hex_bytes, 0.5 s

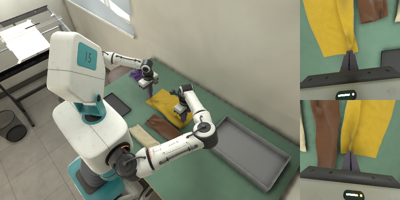R 130 974 665, 0 100 0, 73 0 68, 2. L -72 975 874, 0 100 0, -73 0 -68, 2. Base. Camera 1025, -6 76 65, 100 7 0

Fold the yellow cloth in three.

7FF860940800800800F9580879D938800800800F9C800800800
